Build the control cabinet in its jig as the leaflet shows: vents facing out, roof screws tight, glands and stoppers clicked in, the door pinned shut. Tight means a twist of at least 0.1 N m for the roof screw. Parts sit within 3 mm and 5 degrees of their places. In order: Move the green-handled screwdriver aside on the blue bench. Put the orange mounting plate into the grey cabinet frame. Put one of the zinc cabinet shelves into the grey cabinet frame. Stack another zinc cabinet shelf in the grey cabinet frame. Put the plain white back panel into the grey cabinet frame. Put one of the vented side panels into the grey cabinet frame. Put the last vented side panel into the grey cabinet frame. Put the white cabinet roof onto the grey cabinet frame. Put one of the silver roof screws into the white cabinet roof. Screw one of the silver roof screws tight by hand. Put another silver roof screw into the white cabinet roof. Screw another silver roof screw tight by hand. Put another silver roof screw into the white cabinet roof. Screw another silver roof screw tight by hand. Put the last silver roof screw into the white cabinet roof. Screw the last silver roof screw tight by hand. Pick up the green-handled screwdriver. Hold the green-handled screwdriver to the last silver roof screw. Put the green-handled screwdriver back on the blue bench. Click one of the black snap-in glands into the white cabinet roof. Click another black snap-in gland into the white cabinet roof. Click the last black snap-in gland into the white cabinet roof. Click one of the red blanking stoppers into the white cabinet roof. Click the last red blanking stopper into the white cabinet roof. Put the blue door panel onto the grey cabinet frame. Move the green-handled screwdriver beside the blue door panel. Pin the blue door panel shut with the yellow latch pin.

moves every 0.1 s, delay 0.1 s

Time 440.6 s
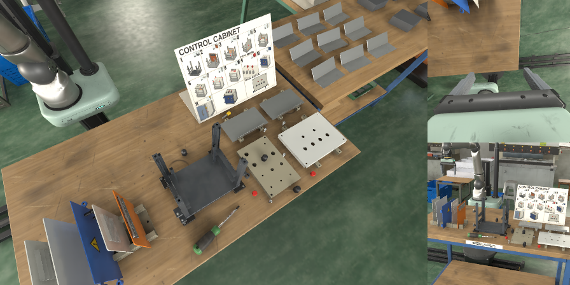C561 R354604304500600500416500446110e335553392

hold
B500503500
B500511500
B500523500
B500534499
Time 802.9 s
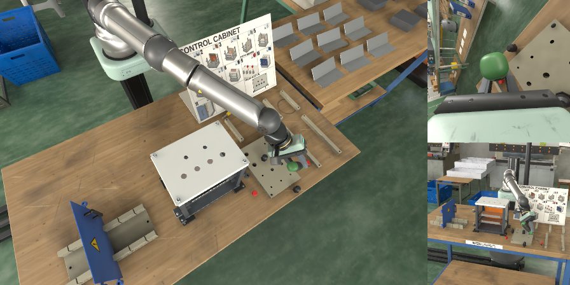C561 R577666319563571470426567504027e463605381

R496500507504497503500
R497500507503498502500
R498500504502499501500
hold
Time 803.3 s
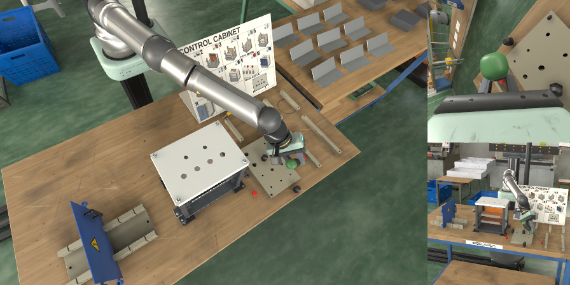C561 R575666322561576477423564505027e462605380

hold
hold
hold
R499500503501499501500
R497500507503498502500
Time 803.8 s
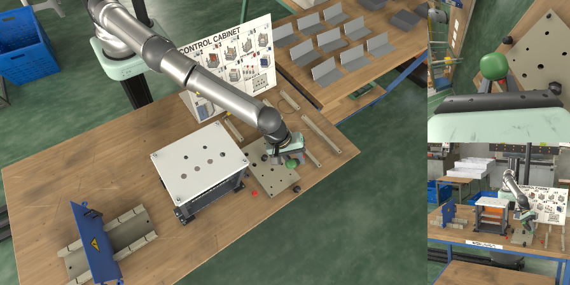C561 R575667323561576478423563506027e462605380

R495499508504498502500
R494499508504497503500
R494500508503497503500
R494500508503498503500
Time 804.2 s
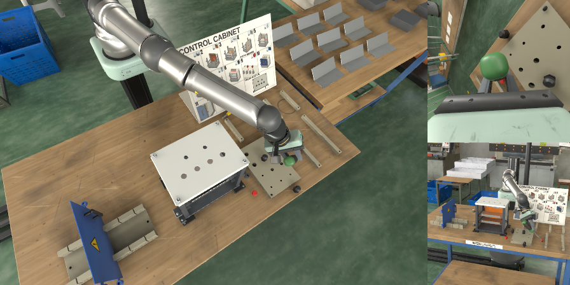C561 R573667327558580485420560506027e461604379

R494499508504499503500
R494499508504499503500
R494500507503499503500
R495501505502499503500
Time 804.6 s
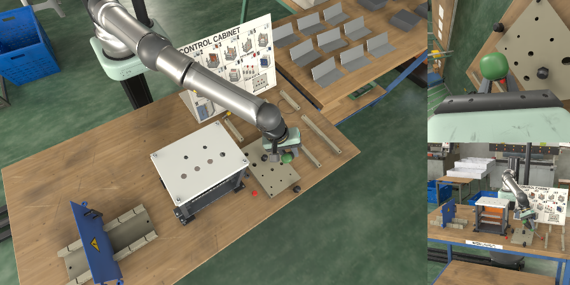C561 R571666330555583490418556507027e460602378

R497501503
hold
hold
hold
hold
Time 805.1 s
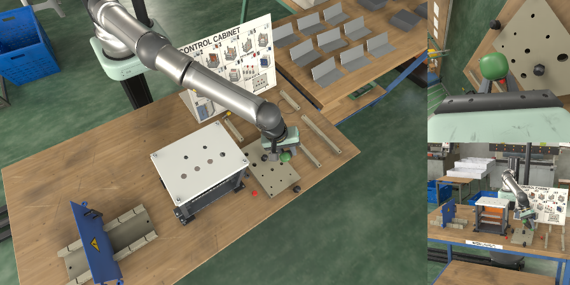C561 R570667331554584492416554507027e460601378

R501497497
R501493495
R499485496
R494478499501501500500
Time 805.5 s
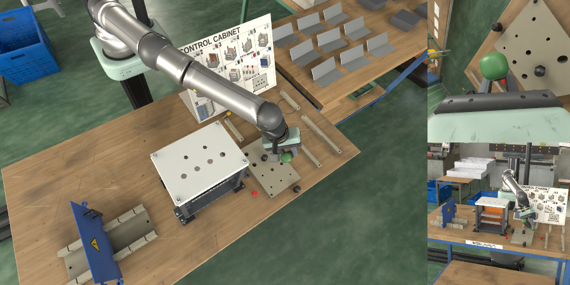C561 R570663329554584492416554508027e460601379

R483478510505503499500
R472484521510504498500e460465480
R465489528512505498500e454465481
R463493532513506499500e456466487
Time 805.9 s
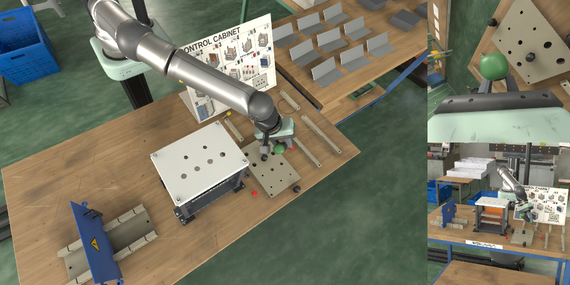C561 R561656335555583497418555517027e450590374

R461496535514506499500e458470490
R459499536515506499500e458475492
R459503536515507500500e459480494
R458506537516507500500
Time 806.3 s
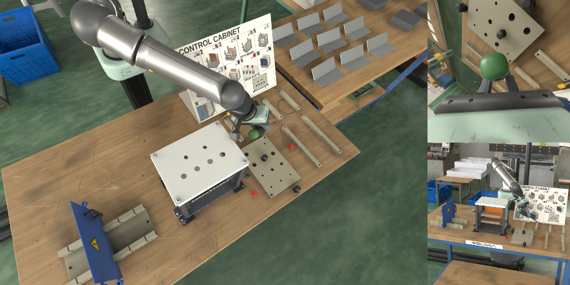C561 R542656353557582509422550539027e427574370

R456507534516507500500
R454508528516506500500
R451509520515506500500
R448511511515506501500
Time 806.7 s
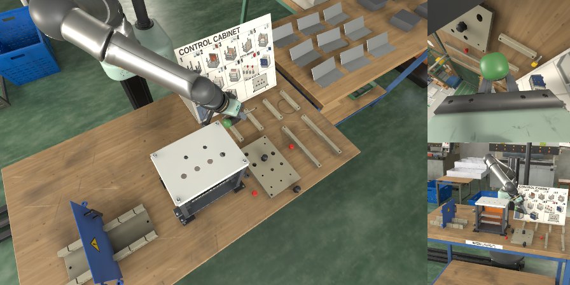C561 R524659365559578520427541555027e413571368

R448512501514505501500e448516490
R449513492512505501500e448522491
R449513487511504501500e451522494
R450513485511504501500e454521498
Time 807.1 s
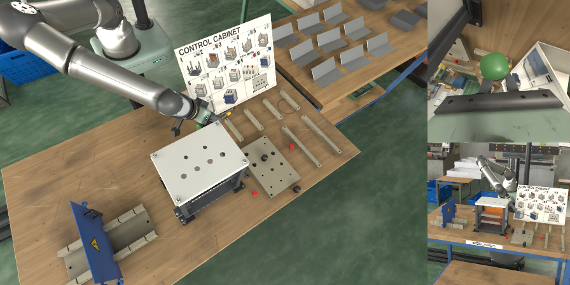C561 R499665363560574531432527568027e386579365

R450513484511504501500e457521501
R451513484511504501500e459520503
R451513484511504502500e462519505
R451513483510504502500e465518507
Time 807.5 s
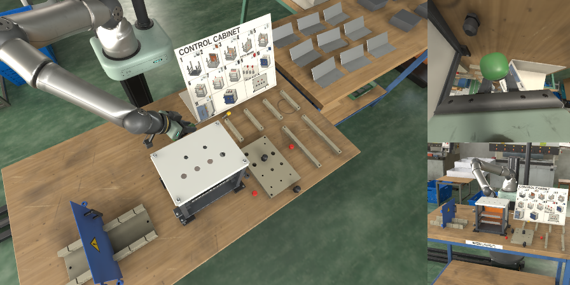C561 R477670357561569539437513576027e368587366

R452512484510504501500e469516508
R456511486509503501500e474516507
R467512489507502501500
R479514493505502501500
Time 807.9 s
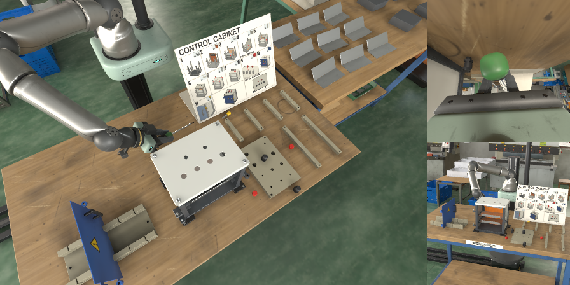C561 R458676351563564545440502580027e356594370

R490515496
R496516498
R499514500
R500511500
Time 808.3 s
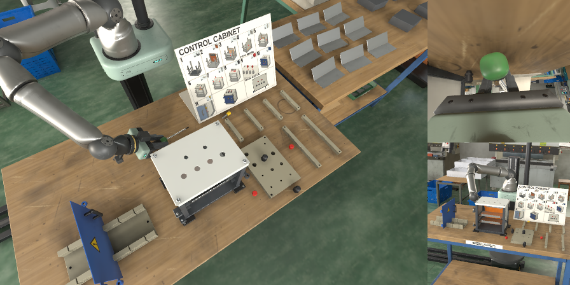C561 R455682350563563546441500581027e355598369

R500506500
hold
R500500500
hold
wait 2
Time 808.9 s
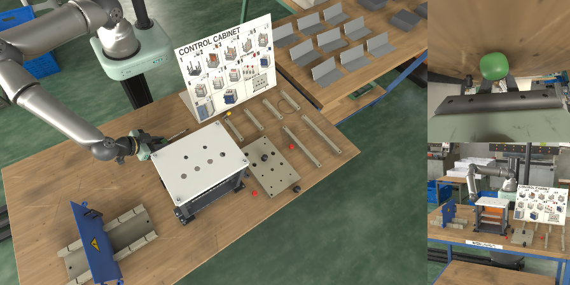C561 R455684350563563545441500581027e356600369

R500500500500500500519
hold
hold
hold
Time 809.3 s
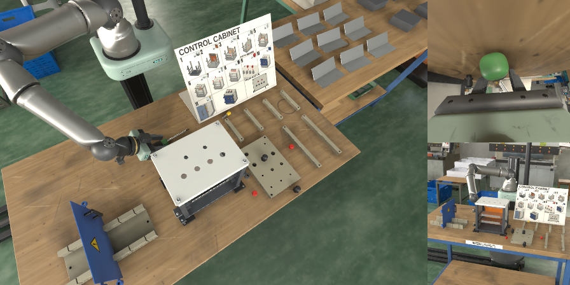C561 R455684350563563545441500581046e356600369

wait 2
R499491499
R498482498
R499475497497497502500e501481504
R502474496492493504497
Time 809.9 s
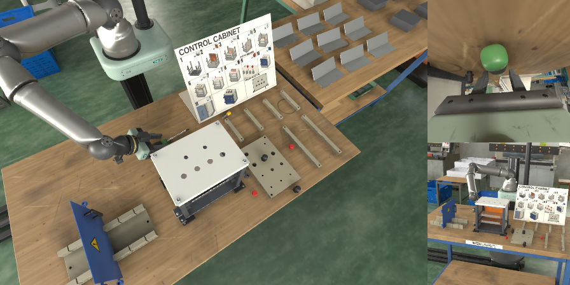C561 R454680349563563545441500581046e355597369

R510484496483486508507
R517496495474479512508
R521501493469476515500e554455499
R521501492468475515497
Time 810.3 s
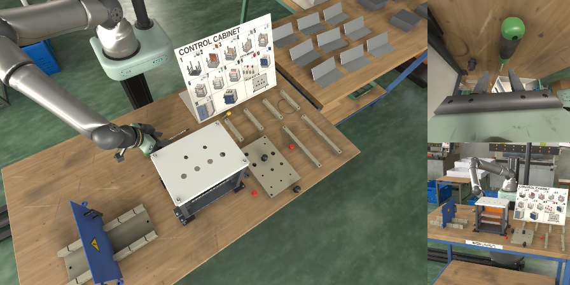C561 R458673347545580539425510565042e367582369

R521499491468474515500
R521498489468474515500
R521497490469476514500e559465519
R519496491472479513500
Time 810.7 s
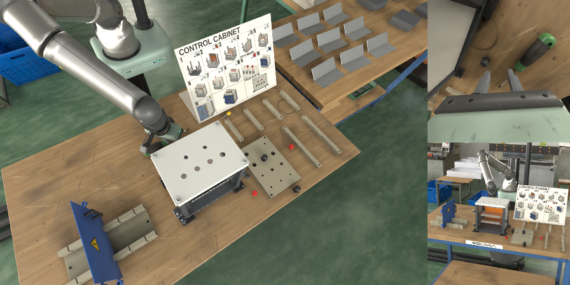C561 R468673343514599506404512524039e393563372

R515497493479484509500
R510498495487490506503
R503499497494496503500
R501500499498499501494
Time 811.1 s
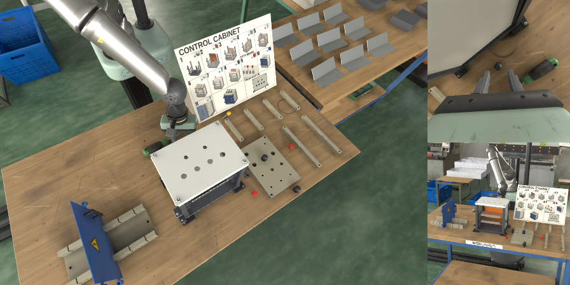C561 R474672340502597476400501497042e411554379

hold
hold
hold
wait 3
R499508499
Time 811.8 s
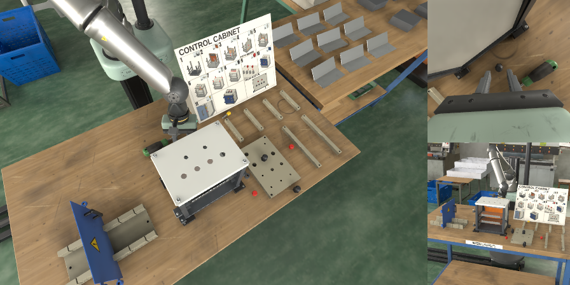C561 R475672340501597474400500496036e412554380

R499515498
R500519496
R500518496
R500515496e504511492
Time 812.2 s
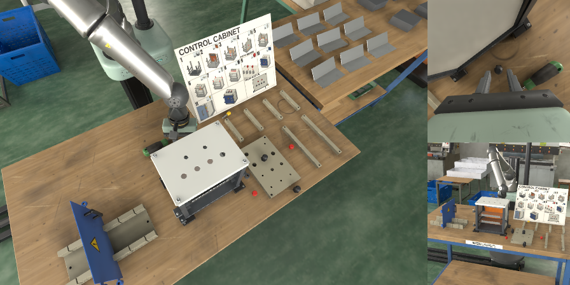C561 R475677339501597475400500496036e414557378

R501511497499499500500e502508494
R500506499
R500501500500500500500
R500499500
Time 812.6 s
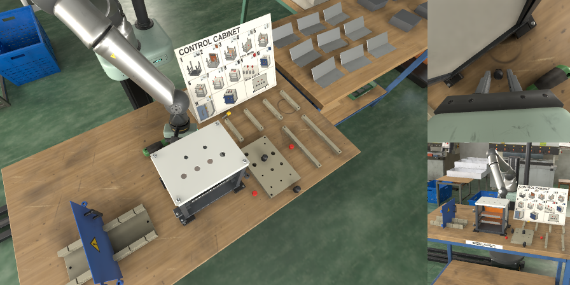C561 R475682337501596474400500496036e415561375

hold
R500500500500500500464
hold
hold
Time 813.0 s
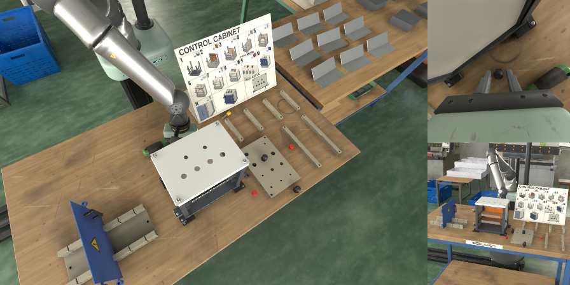C561 R475682337501597474400500496021e415561375

hold
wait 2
R500492500
R500482500
R500470499500498500500
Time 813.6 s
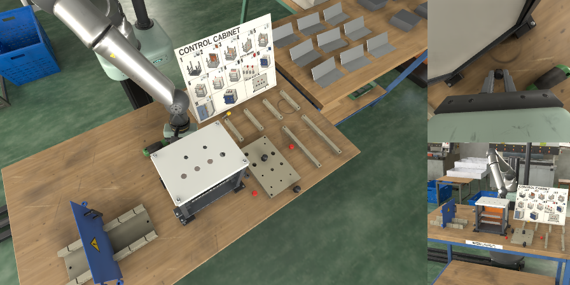C561 R475681337501597474400500496020e414560376

R501460496500497500500
R501454495500497500500e482482513
R501451495501496501500e481484513
R501450494501496501500e484484514
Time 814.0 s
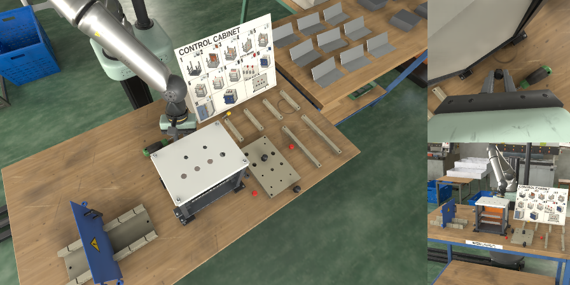C561 R475664336502596474400500492020e409552381

R502449494500496500500e486484515
R502449495500496500500e487485514
R502450495500496500500e489487513
R502450494500496500500e491489513
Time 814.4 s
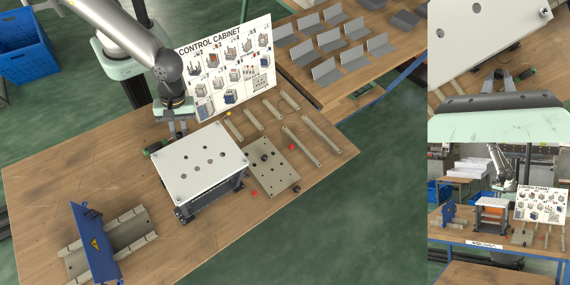C561 R475641334503597474401500486020e402545388

R502452493500496500500e494491511
R503462487500497500500e498498502
R504474479500497500500
R506489472500497500500
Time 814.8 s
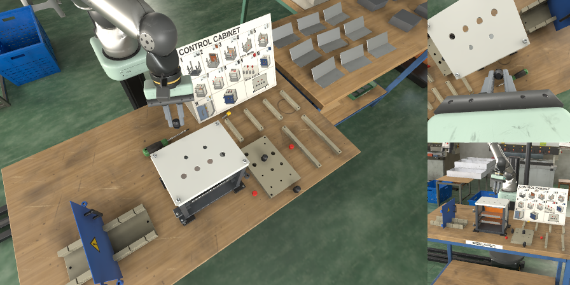C561 R476621330505597474402500480020e399541392

R507499468500497500500
R509507461500497500500
R510510455500497500500
R510511455499497500500e517533473
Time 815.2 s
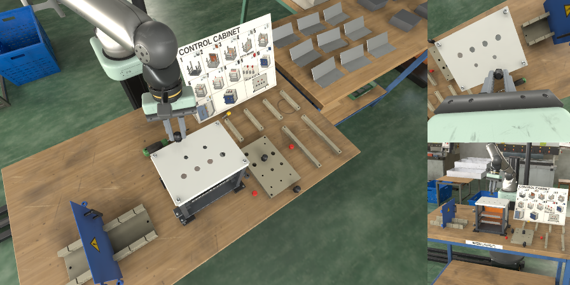C561 R479619316506597476403500475020e403549383

R509511460499497500500
R507508470499497500500
R505505480
R501502490
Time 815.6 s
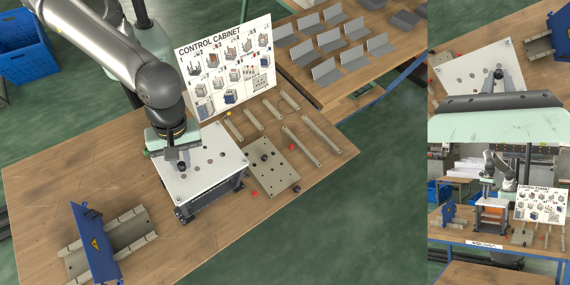C561 R483624298507597476404500471020e412564372

hold
hold
hold
hold
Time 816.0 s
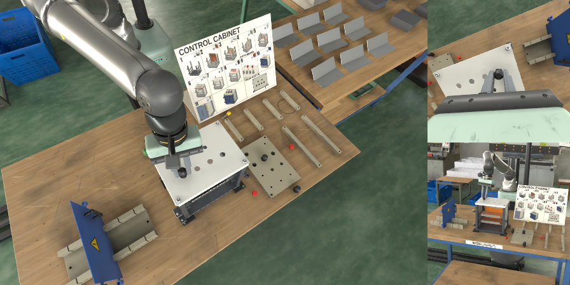C561 R483624296507597475404500471020e413564372

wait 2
R501504501500499499500
R500508501
R500510500
R500509500
